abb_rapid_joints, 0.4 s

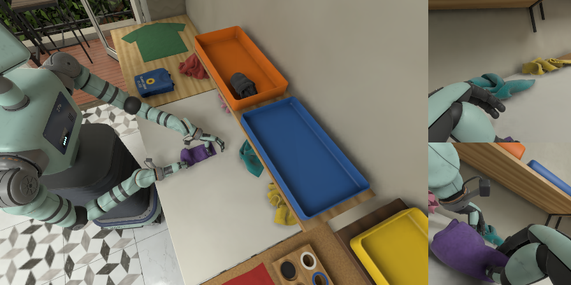R joints 5 8 -27 103 -27 -27 68, 493 -57 803, 60 39 -70, 78 -9 62, 4, tips 14 33 103, 18 51 106, 3 49 104. L joints 43 7 -25 62 18 -27 56, 655 2 804, 33 -56 -76, -93 -9 -34, 44, tips 13 -11 104, 18 -67 106, 3 -68 106. Torso joints 244. Base. Camera 586 -464 1696, 6 50 -86, 100 -10 1
T_ROB_R: MoveAbsJ [5.0,8.1,-27.3,102.9,-26.8,-26.9,68.2], vmax, fine, tool0;
T_ROB_R: g_MoveTo 3.8;
T_ROB_R: Set_thumb [14.4,33.4,103.4];
T_ROB_R: Set_index [18.0,51.0,105.7];
T_ROB_R: Set_middle [3.4,48.8,104.4];
T_ROB_L: MoveAbsJ [42.7,7.1,-25.0,61.6,17.6,-27.2,56.1], vmax, fine, tool0;
T_ROB_L: g_MoveTo 43.7;
T_ROB_L: Set_thumb [12.7,-10.9,104.4];
T_ROB_L: Set_index [17.9,-67.0,105.6];
T_ROB_L: Set_middle [3.3,-67.5,105.7];
Set_torso [243.6];
Set_base [0.0,0.0,0.0];

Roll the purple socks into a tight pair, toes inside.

T_ROB_R: MoveAbsJ [15.4,19.9,-32.5,106.3,4.9,-44.9,67.8], vmax, fine, tool0;
T_ROB_R: g_MoveTo 0.0;
T_ROB_R: Set_thumb [14.7,45.9,98.7];
T_ROB_R: Set_index [17.3,39.6,101.5];
T_ROB_R: Set_middle [3.6,46.1,103.5];
T_ROB_L: MoveAbsJ [42.7,7.1,-25.0,61.1,17.4,-26.7,55.9], vmax, fine, tool0;
T_ROB_L: g_MoveTo 47.2;
T_ROB_L: Set_thumb [9.6,-8.0,104.4];
T_ROB_L: Set_middle [3.3,-67.6,105.7];
Set_base [0.0,-0.1,0.0];
